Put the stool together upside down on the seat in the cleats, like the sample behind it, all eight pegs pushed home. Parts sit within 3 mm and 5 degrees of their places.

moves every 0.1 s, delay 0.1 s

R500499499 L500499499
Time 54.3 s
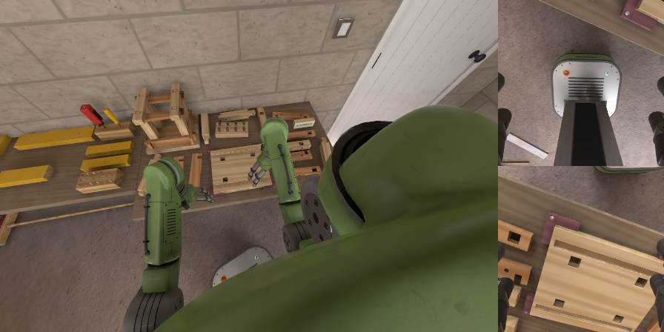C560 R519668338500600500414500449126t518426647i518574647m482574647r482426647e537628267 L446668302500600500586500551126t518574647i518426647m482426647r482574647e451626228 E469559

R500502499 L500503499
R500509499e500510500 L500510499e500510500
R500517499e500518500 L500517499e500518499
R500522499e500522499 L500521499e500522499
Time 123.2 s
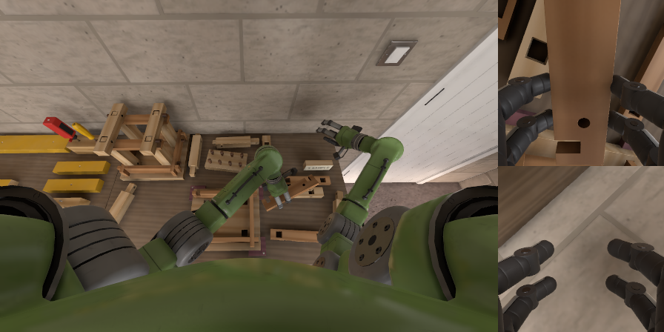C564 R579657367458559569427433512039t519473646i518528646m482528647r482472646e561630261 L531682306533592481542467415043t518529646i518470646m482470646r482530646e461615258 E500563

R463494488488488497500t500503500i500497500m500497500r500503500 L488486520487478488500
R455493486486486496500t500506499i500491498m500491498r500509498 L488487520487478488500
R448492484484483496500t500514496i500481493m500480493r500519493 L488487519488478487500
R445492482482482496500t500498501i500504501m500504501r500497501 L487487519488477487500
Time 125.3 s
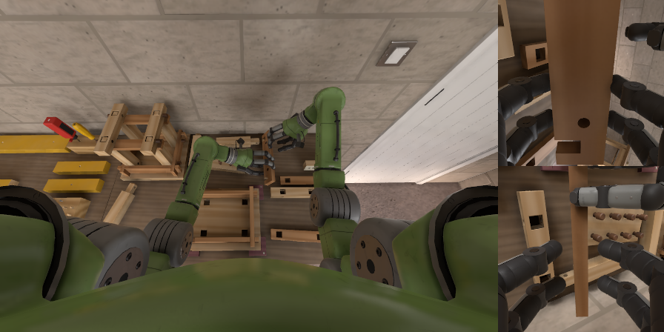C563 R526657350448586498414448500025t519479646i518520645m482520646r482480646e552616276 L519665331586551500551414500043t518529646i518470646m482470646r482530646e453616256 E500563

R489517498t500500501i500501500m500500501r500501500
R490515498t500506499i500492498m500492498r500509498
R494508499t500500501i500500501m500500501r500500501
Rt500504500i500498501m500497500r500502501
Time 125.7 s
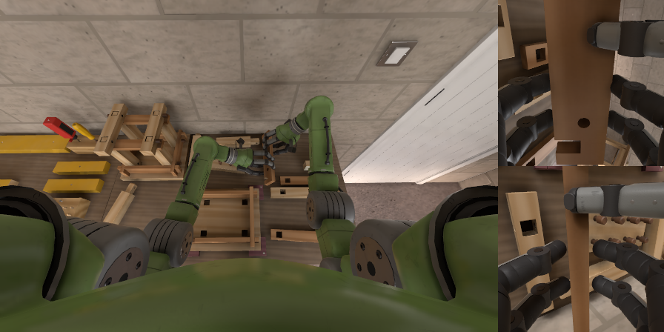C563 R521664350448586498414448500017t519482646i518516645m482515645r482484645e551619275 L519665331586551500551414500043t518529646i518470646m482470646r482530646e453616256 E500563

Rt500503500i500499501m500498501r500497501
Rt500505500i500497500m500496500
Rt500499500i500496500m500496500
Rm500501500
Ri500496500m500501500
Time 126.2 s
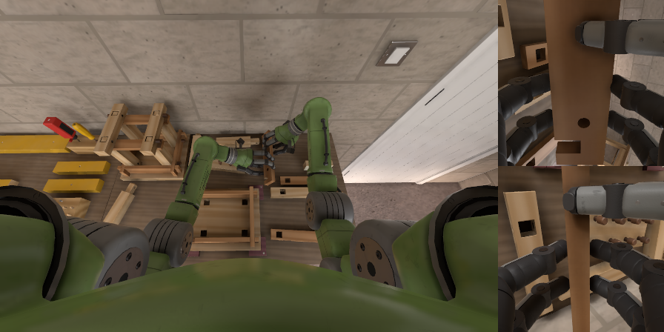C563 R521664350448586498414448500015t519483647i518513646m482514647r482482646e551619275 L519665331586551500551414500043t518529646i518470646m482470646r482530646e453616256 E500563

Rt500507498i500493498m500492497r500508498
Rt500518493i500478489m500476489r500523490
Rt500527486i500466478m500465478r500535480
Rt500528485i500463475m500463476r500536478
Lt500480493i499531489m499530489r499471490
Ri500464476r500535479 Lt500493499i500511498m500511498r500489498
Lt500501500i500499500m500500501r500501500
Lt500501500i500499500m500499500r500501500
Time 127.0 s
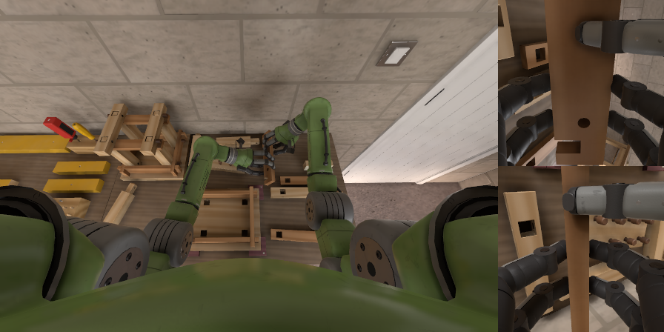C563 R521664350448586498414448500009t519486646i518511645m482511645r482485645e551619275 L519665331586551500551414500047t518531646i518468646m482469647r482532646e453616256 E500563

Lt500501500i500499500m500499500r500501500
L500500499t500501500i500498500m500498500r500501500
Lt500505500i500496500m500496500r500504500
Lt500505500i500495500m500495500r500505500
Li500497500r500504500
Lm500498500
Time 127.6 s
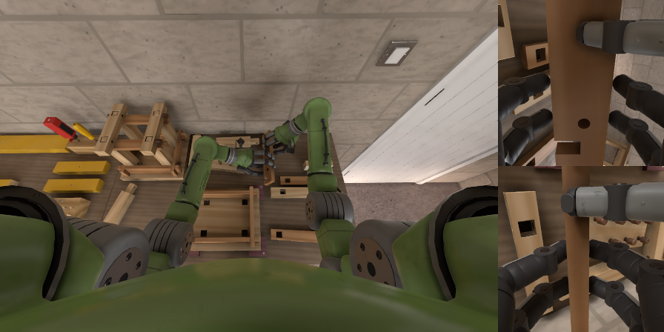C563 R521664350448586498414448500009t519486646i518511645m482511645r482485645e551619275 L519665331586551500551414500056t518536646i518464646m482464647r482536646e453616256 E500563

L498498499t500503500i500497500m500497500r500503500
Re500499501 L487492499t500503500m500497500r500503500e498504497
L476485499e496503495
Re500498501 L470481501e496504497
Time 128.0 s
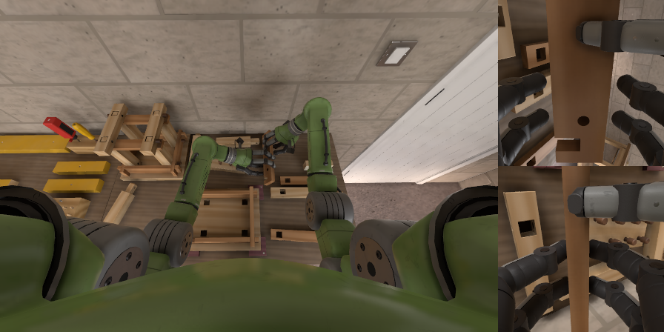C564 R521663350448586498414448500009t519486646i518511645m482511645r482485645e551618275 L515663331586551500551414500062t518539646i518461646m482461646r482539646e452617255 E500563

R498499497 L469477506501500500500e496500502
R490500492500500499500 L466472515501498502500
R480500485500500498500 L463465524502497504500
R468502476500500496500 L461462528502496506500
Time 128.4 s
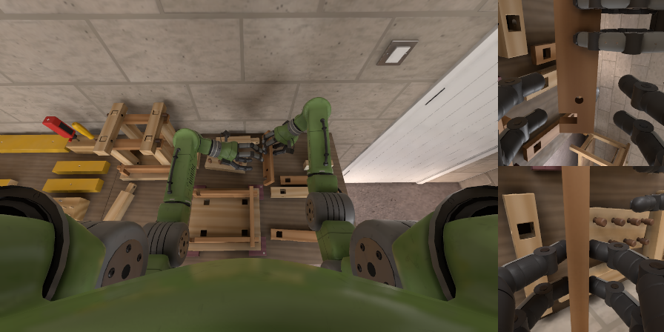C563 R518663349449586498414449500009t519486646i518511645m482511645r482485645e550619272 L502652335585552503552415500063t518540646i518461646m482460646r482539646e450614258 E500563

R459502470501499495500 L460461527503496507500
R453502466501499495500 L457460523504494510500
R451502464500500495500 L455461519504492512500
R450503463500500495500 L454462515505490514500
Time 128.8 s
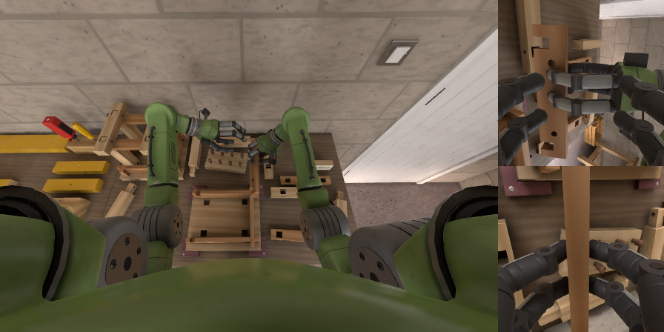C564 R501665336456590499410456499009t519486646i518511645m482511645r482485645e546620261 L484636347578561512562421501063t518540646i518461646m482460646r482539646e448607264 E500563

R450503463500500495500 L453462512507489515500
R451502464500500495500 L451463509507488516500
R451502464500500495500 L450466506507488517500
R450502464500500496500 L447472504507488517500
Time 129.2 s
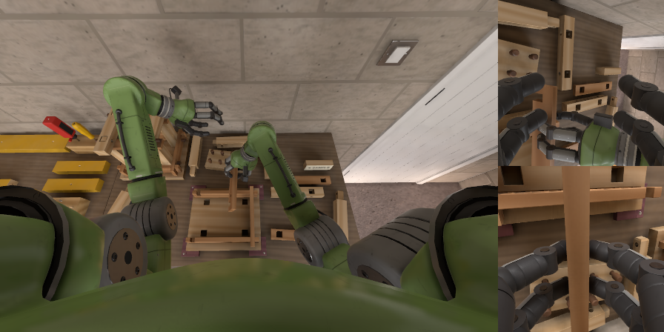C563 R481666321464593499407464499009t519486646i518511645m482511645r482485645e542621256 L463621352560574529577436506063t518540646i518461646m482460646r482539646e445606267 E500563

R450503464500500496500 L444478503506489516500
R451503463500500495500 L441488502505491514500
R452504464500499495500 L440498501505492512500
R457507468500499496500 L441509499504494509500
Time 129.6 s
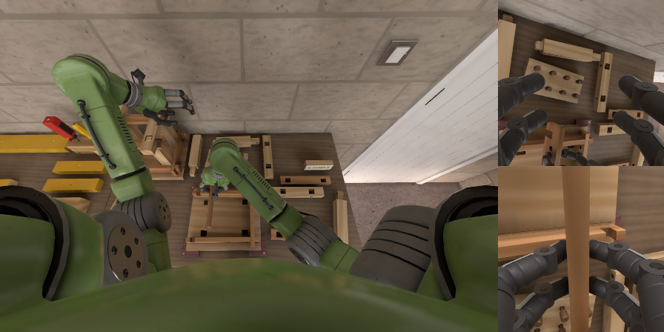C563 R460668306471596500404471499009t519486646i518511645m482511645r482485645e534620257 L438614354538582543587453513063t518540646i518461646m482460646r482539646e440605268 E500563

R464512473500500497500 L442517497503496507500
R476517482500500498500 L444524496502497505500
R488519490 L446528496501498503500
R497513496499500500500 L447530496501498502500
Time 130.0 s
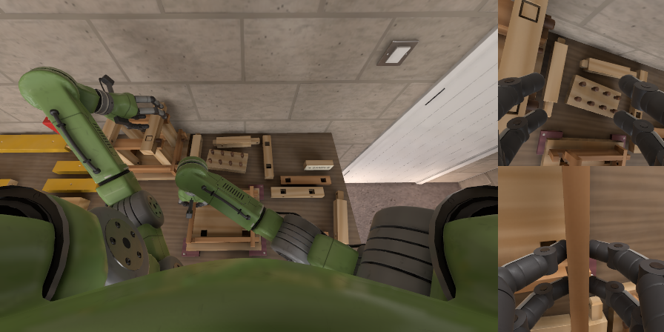C563 R447674297476597500403476499009t519486646i518511645m482511645r482485645e528620258 L414622354528583548590460517063t518540646i518461646m482460646r482539646e434608269 E500563

L449529496501498502500
L458524496501499502500
L468518497501499502500
L483510498
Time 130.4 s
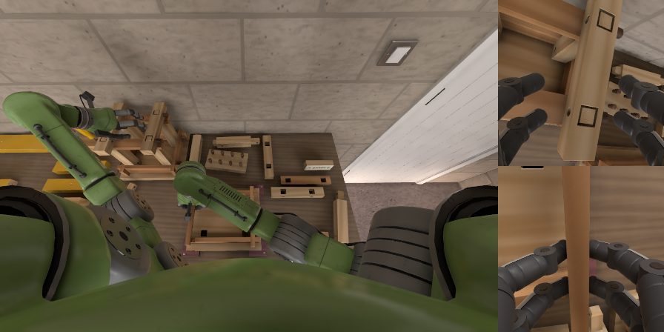C563 R446676296476597500403476499009t519486646i518511645m482511645r482485645e528620257 L394633352526583549590461518063t518540646i518461646m482460646r482539646e426611270 E500563

L495503498
hold
hold
hold
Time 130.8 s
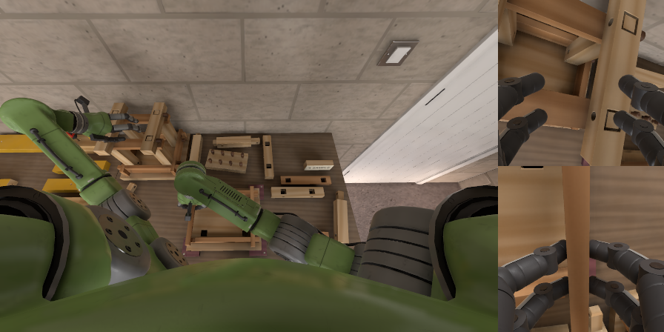C563 R446676296476597500403476499009t519486646i518511645m482511645r482485645e528620258 L390635352525583550591462518063t518540646i518461646m482460646r482539646e426611270 E500563

hold
R501499499 L502500500
R502499499 L503499500
L503499499
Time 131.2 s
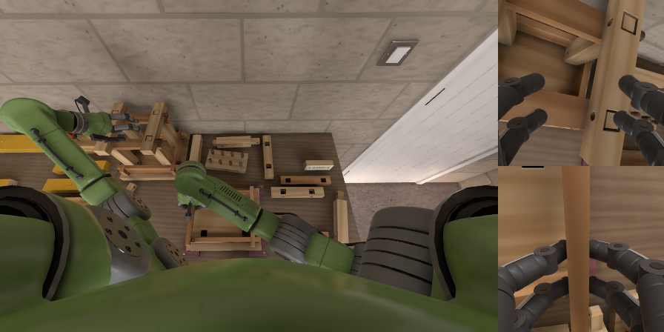C563 R446676296476597499403476499009t519486646i518511645m482511645r482485645e528620257 L391635352525583550591462518063t518540646i518461646m482460646r482539646e426611270 E500563

hold
hold
hold
R501500499
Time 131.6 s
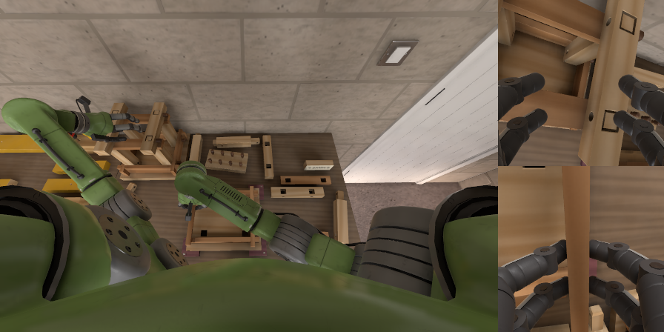C563 R446676296476597500403476499009t519486646i518511645m482511645r482485645e528620257 L391635352525583550591462518063t518540646i518461646m482460646r482539646e426611270 E500563

R501502500500499500500
R502504500
R503505499
R504504499
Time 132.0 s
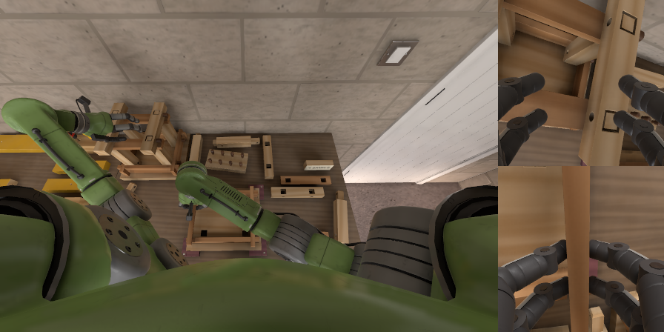C563 R447678296476597499403476498009t519486646i518511645m482511645r482485645e529621257 L391635352525583550591462518063t518540646i518461646m482460646r482539646e426611270 E500563

R505503499
R505502499t500527484r500535480
R505502499
R504502499500499500500
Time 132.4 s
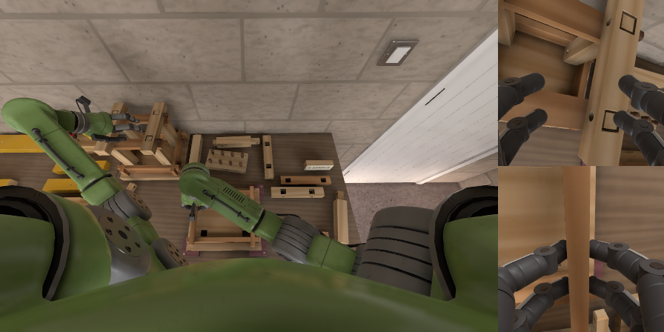C563 R448680296476597499403476498009t519486645i518511645m482511645r482485645e530622257 L391635352525583550591462518063t518540646i518461646m482460646r482539646e426611270 E500563

R502503499500499496500
R499504499500500491500
R498504499500500488500
R498504499500500487500
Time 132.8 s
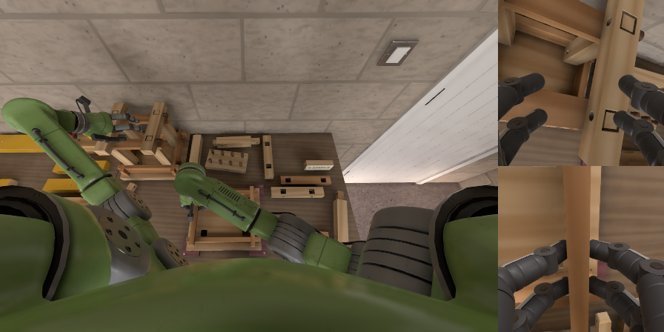C563 R448681296485599499401485497009t519486645i518511645m482511645r482485645e525620259 L391635352525583550591462518063t518540646i518461646m482460646r482539646e426611270 E500563

R498504499500500490500
R499504499500500493500
R499504499500500495500
R499504499500500495500
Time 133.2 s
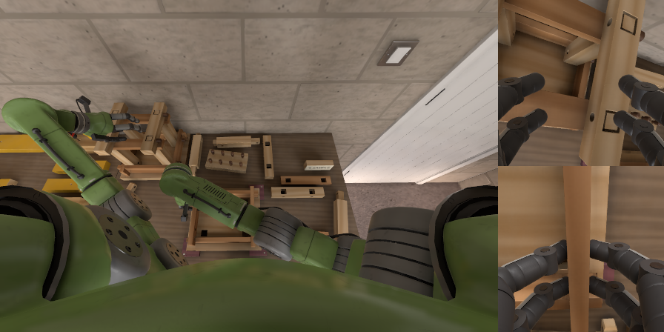C563 R447683296497600499400497497009t519486645i518511645m482511645r482485645e518617261 L391635352525583550591462518063t518540646i518461646m482460646r482539646e426611270 E500563

R499504499
R500504499 L501499499
R500504499
R501505498
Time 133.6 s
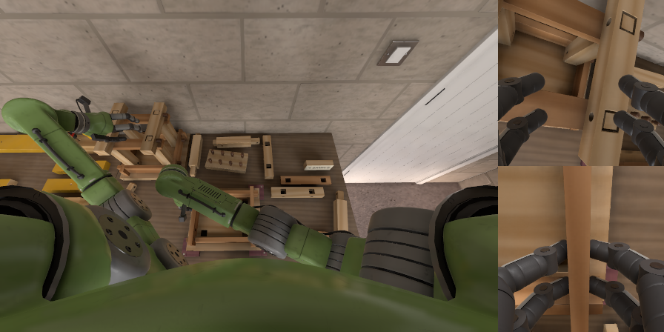C563 R447685296500600499400500497009t519486645i518511645m482511645r482485645e516617262 L391635352525583550591462518063t518540646i518461646m482460646r482539646e426611270 E500563

R501503497
R501501495
R501501494
R501501493
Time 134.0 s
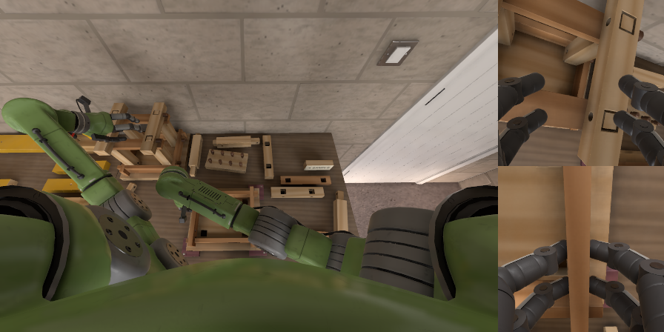C563 R446686295500600499400500497009t519486645i518511645m482511645r482485645e516617261 L391635352525583550591462518063t518540646i518461646m482460646r482539646e426611270 E500563

R501501494
R501502494
R501502496
R502503499
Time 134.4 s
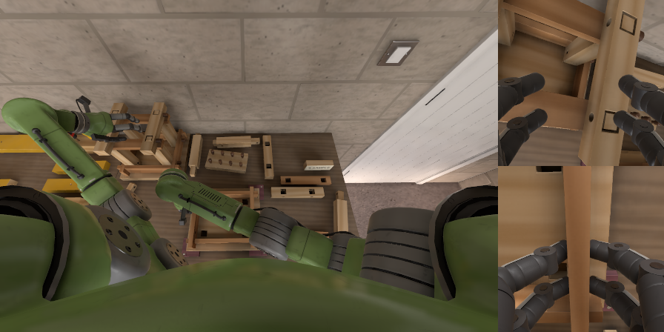C564 R446686294500600499400500497009t519486645i518511645m482511645r482485645e516618260 L391635352525583550591462518063t518540646i518461646m482460646r482539646e426611270 E500563

R502504501
R501504502
R500504502
R501504501
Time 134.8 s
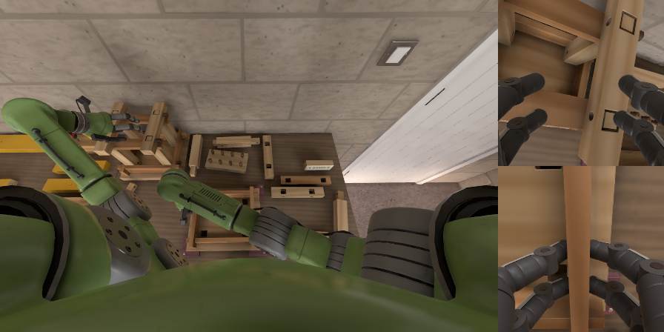C563 R446688295500600499400500497009t519486645i518511645m482511645r482485645e516618262 L391635352525583550591462518063t518540646i518461646m482460646r482539646e426611270 E500563

R501505500
R501505500
R501504499
R501505499
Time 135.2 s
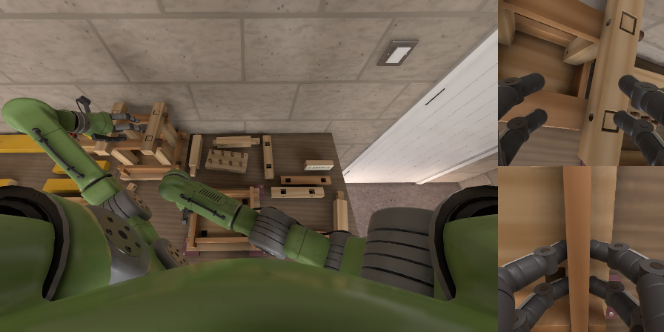C563 R446691295500600499400500497009t519486645i518511645m482511645r482485645e516619262 L391635352525583550591462518063t518540646i518461646m482460646r482539646e426611270 E500563

R501504499
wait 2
Rt500514494i500480490m500480490r500519492
Rt500499500i500499500m500499500r500501500
Ri500501500m500501500r500499500
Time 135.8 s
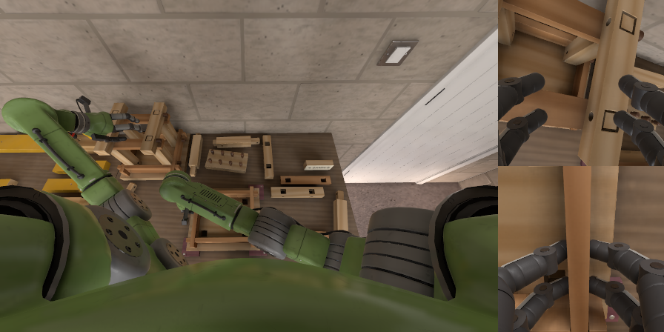C563 R446692295500600499400500497011t519485646i518512646m482511645r482484645e515619262 L391635352525583550591462518063t518540646i518461646m482460646r482539646e426611270 E500563

Rt500499500i500501500m500501500r500499500
Rt500499500i500501500m500501500r500499500
Rt500498500i500502500m500502500r500498500
Rt500494500i500508500m500509500r500494500
Ri500508500m500509500
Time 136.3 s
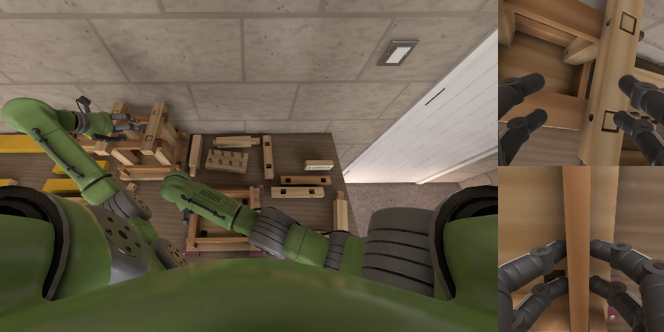C563 R446692295500600499400500497017t519482646i518515646m482514646r482482646e516619262 L391635352525583550591462518063t518540646i518461646m482460646r482539646e426611270 E500563

Rt500497501m500507501r500497501
hold
R501492500t499498501i500503501m500502501r500499501
R502478500m500502500
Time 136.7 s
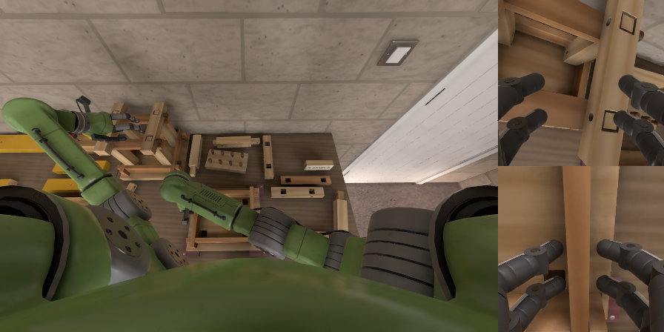C563 R446692295500600499400500497028t519478647i518522646m482522647r482477647e516619262 L391635352525583550591462518063t518540646i518461646m482460646r482539646e426611270 E500563

R510470505i500502500r500499500 L504498499500502502500t500495500i500505500m500505500r500495500
R525470514 L509496499501506505500
R539476523 L515493500502511508500t500495500i500505500m500505500r500495500
R547481529 L521491501502515511500t500495500i500505500m500505500r500495500
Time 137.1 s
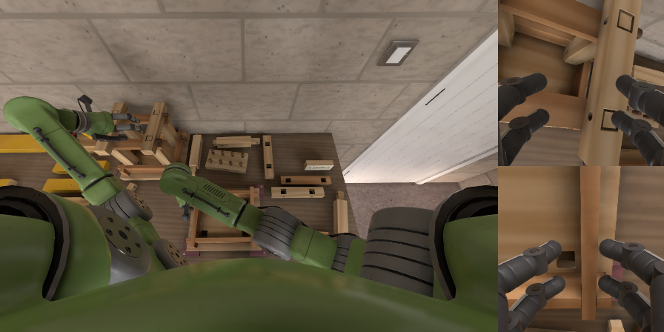C563 R453680299499600499400499497032t518476647i518524646m482524647r482476647e523616262 L393634352524584549593466513055t518536646i518464646m482464647r482536646e428612270 E500563

R551485531 L525489501502519513500t500499500i500501500m500501500r500499500
R552486532 L529488502503522515500t500493499i500511498m500511498r500489498
R551487531 L530488502503524516500t500498500i500502500m500502500r500498500
R551487531 L530487501502525516500t500494499i500507499m500508499r500493499
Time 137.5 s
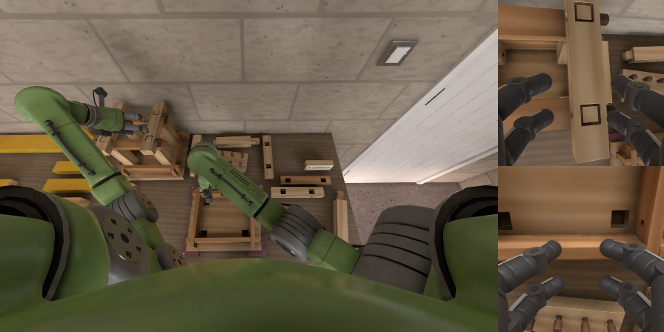C563 R473674313499600499400499497032t518476647i518524646m482524647r482476647e532616262 L403630353520587546598485484043t518530646i518471646m482471646r482529646e432612270 E500563

R552486532 L530487501502525516500t500501501i500497501m500498501r500502501
R552486532e512499507 L530489502502525516500i500498501r500502501
R552486532e510500509 L528493503501526515500e506500504
R552486532 L525498503501526514500t500501500
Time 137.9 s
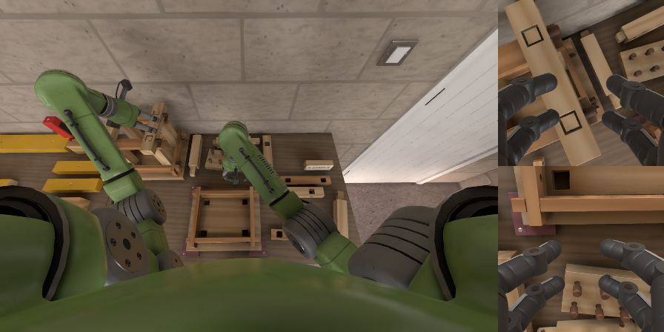C563 R495667326499600499400499497032t518476647i518524646m482524647r482476647e538615264 L415625354515590542586509450043t518530647i518470646m482471646r482529646e437611272 E500563

R551486532 L521504504501526514500
R551486531 L518510504500526514500
R551486531 L516513504500526514500
R550486532 L514515505500526514500
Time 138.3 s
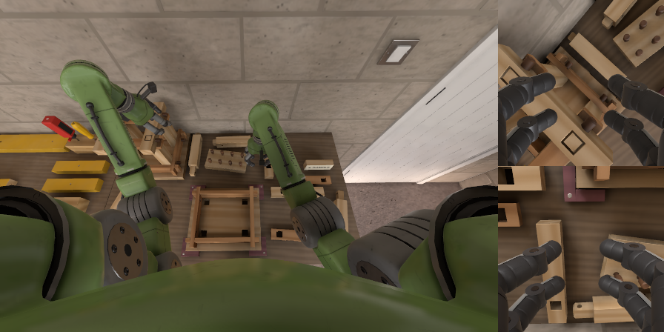C563 R516662340499600499400499497032t518476647i518524646m482524647r482476647e542612270 L423628356511592537557524422044t518531647i518470647m482470647r482530647e440614274 E500563

R546487529 L513517505499526514500
R539488524 L514517505499527513500
R526493515 L514517504499527512500
R512496506 L513517504499527512500
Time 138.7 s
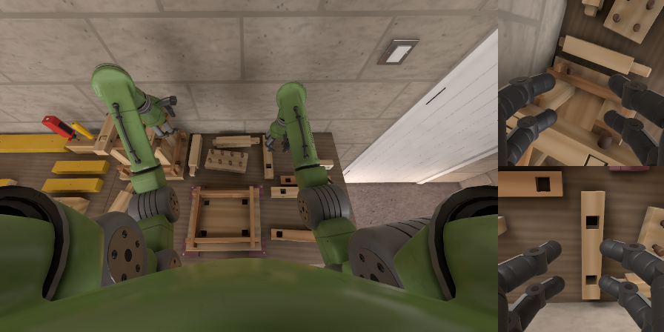C564 R534657351499600498400499497032t518476647i518524646m482524647r482476647e545609277 L429635358506594532518531407044t518531647i518470647m482470647r482530647e442619276 E500563

L512517504498527512500
L512517504498527512500
L513517504498527512500
R500500499 L514517505497527511500
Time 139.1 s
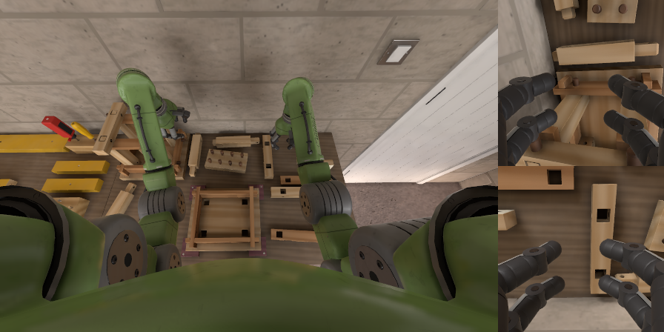C564 R535656352500600499400500497032t518476647i518524646m482524647r482476647e546609278 L434643361501596528475527407045t518531647i518470647m482470647r482530647e445623279 E500563

L514517506497527511500
L513518505497528510500
L512518504496528510500
L512517504496528510500
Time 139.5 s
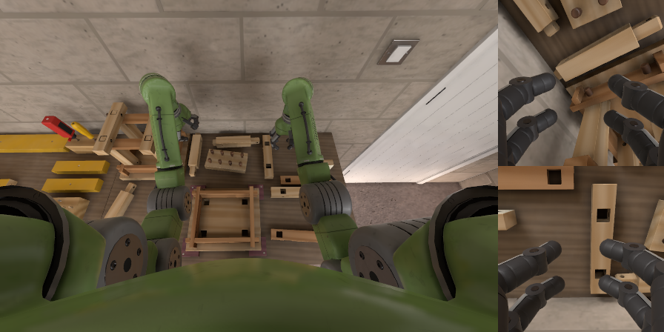C564 R535656352500600499400500497032t518476647i518524646m482524647r482476647e545609278 L439651363497597523437516424045t518531647i518470647m482470647r482530647e448626281 E500563

L510519504496528510500
L505523502495528509500
L498528500495528509500
L491534498495528509500
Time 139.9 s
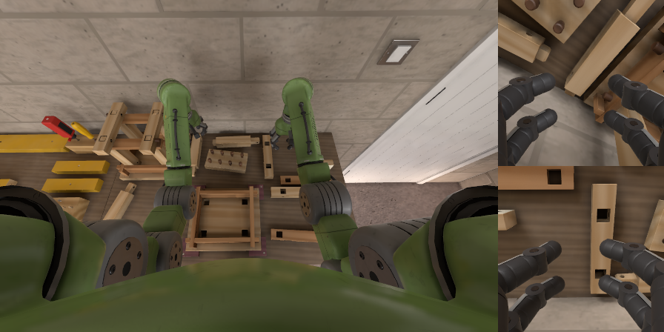C564 R535656352500600499400500497032t518476647i518524646m482524647r482476647e545609278 L442660365492598518411501455045t518531647i518470647m482470647r482530647e450630282 E500563

L484539496495526508500
L480542495495524507500
L482541494496519505500
L487536496498512503500
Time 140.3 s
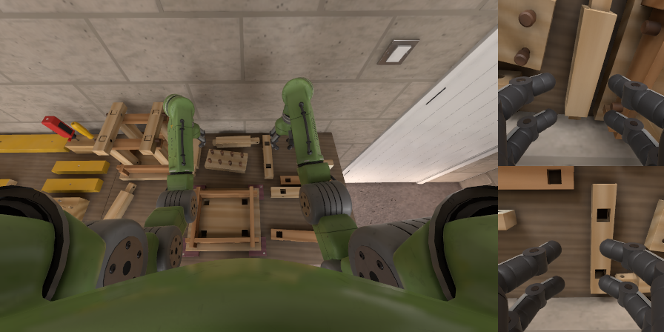C564 R535656352500600499400500497032t518476647i518524646m482524647r482476647e545609278 L435677363487598514401488491045t518531647i518470647m482470647r482530647e448635279 E500563

L493526497499506502500
L498512498
hold
hold
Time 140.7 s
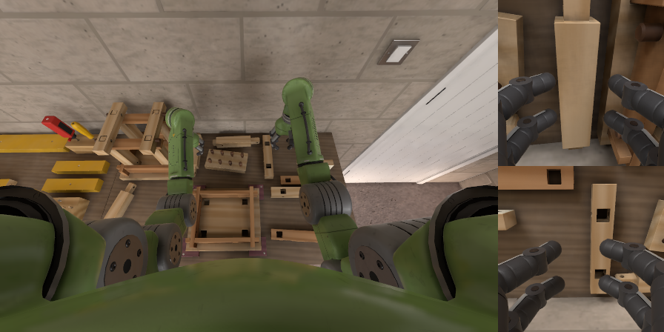C564 R535656352500600499400500497032t518476647i518524646m482524647r482476647e546609278 L433686363486598513401486499045t518531647i518470647m482470647r482530647e448636278 E500563

hold
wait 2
L499499499
hold
hold
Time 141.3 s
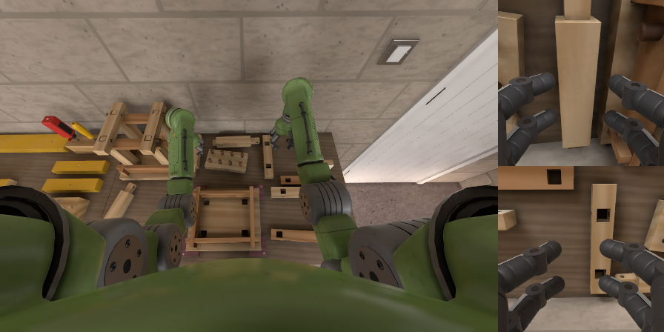C564 R535656352500600499400500497032t518476647i518524646m482524647r482476647e546609278 L432686363486598514401486499045t518531647i518470647m482470647r482530647e448636278 E500563

hold
L500509499t500499500
L499518499
L499522499
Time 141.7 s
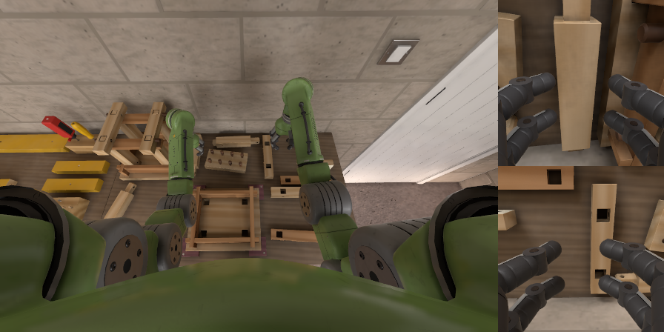C564 R535656352500600499400500497032t518476647i518524646m482524647r482476647e545609278 L432690363486598513401486499044t518530647i518470647m482470647r482530647e448637278 E500563

L500521499
L501518499
L501514499t500497500i500503500m500503500r500497500
L500507499t500495500i500505500m500505500r500495500
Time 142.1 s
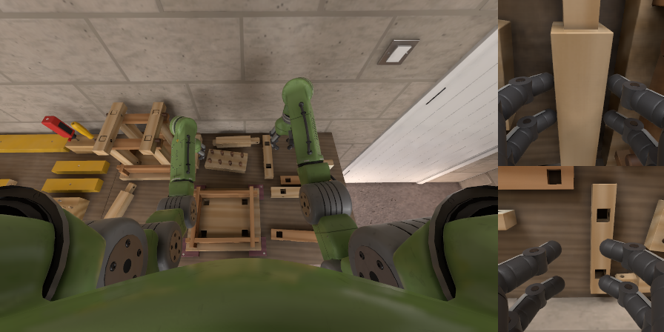C564 R535656352500600499400500497032t518476647i518524646m482524647r482476647e546609278 L432697363486598513401486499043t518529647i518470647m482470647r482530647e448638277 E500563

L500502498t500495500i500505500m500505500r500495500
Lt500499500i500501500m500501500r500499500
Lt500488496i500516495m500516495r500484495
Lt500477491i500532487m500531487r500468487
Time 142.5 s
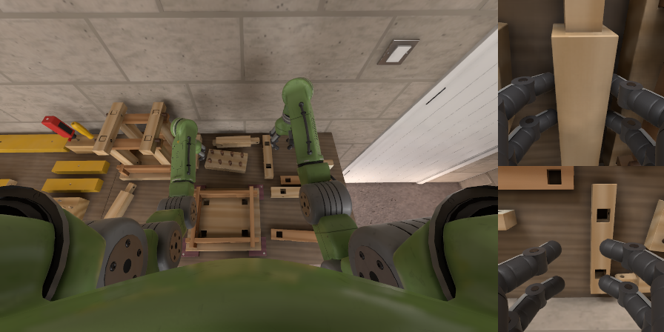C564 R535656352500600499400500497032t518476647i518524646m482524647r482476647e546609278 L432698363486598514401486499038t518527647i518472647m482473647r482527647e448638277 E500563

R502499499 L500497499t500470486i500542479m500541479r500458479
R514499499 L500486500t500471487i500541480m500541480
R528500499 L501472500500501501500r500461481
R542500499 L507462498500505505500
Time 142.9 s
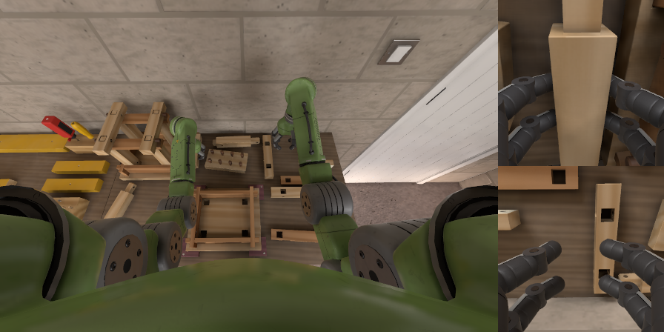C564 R541656352500600499400500497032t518476647i518524646m482524647r482476647e548610277 L432693362486598514401486499035t519524646i518473646m482474646r482525646e448637277 E500563

R549499499 L513459495499510510500
R546499499 L519465493499515516500
R537500499e511505504 L523473492499519520500e509499497
R520500499 L526479491498522521500
